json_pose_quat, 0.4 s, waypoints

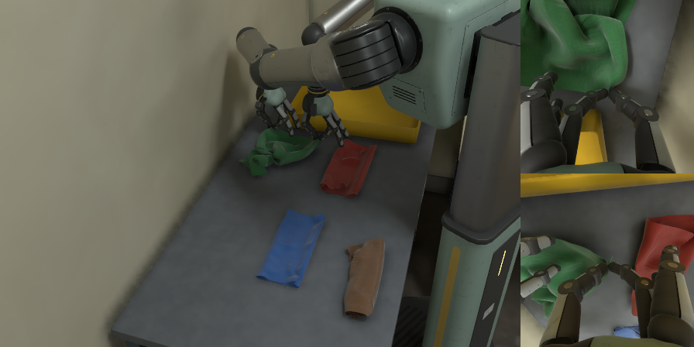R 457 -20 59, 0 1 -100, -87 -49 -1, 0, tips 0 -8 145, 23 85 142, 0 9 147, -23 78 145. L 612 27 54, 0 -1 -100, 93 36 0, 0, tips 0 11 146, 23 -77 145, 0 -6 148, -23 -78 145. Base. Camera -532 969 998, 63 -48 -61, -65 -76 -7
{"right": {"position": [0.457, -0.020, 0.059], "rotation": [0.005, -0.863, 0.506, 0.001], "gripper": 0.000, "thumb": [0.000, -0.008, 0.145], "index": [0.023, 0.085, 0.142], "middle": [0.000, 0.009, 0.147], "ring": [-0.023, 0.078, 0.145]}, "left": {"position": [0.612, 0.027, 0.054], "rotation": [0.004, 0.568, 0.823, -0.005], "gripper": 0.000, "thumb": [0.000, 0.011, 0.146], "index": [0.023, -0.077, 0.145], "middle": [0.000, -0.006, 0.148], "ring": [-0.023, -0.078, 0.145]}, "base": [0.000, 0.000, 0.000]}

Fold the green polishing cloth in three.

{"right": {"position": [0.460, -0.015, 0.080], "rotation": [0.001, -0.837, 0.548, -0.006], "thumb": [0.000, 0.010, 0.136], "index": [0.023, 0.088, 0.141], "middle": [0.000, -0.019, 0.132]}, "left": {"position": [0.606, 0.062, 0.094], "rotation": [-0.006, 0.544, 0.839, -0.015], "thumb": [0.000, -0.010, 0.136], "middle": [0.000, 0.023, 0.131]}, "base": [0.000, 0.000, -0.001]}
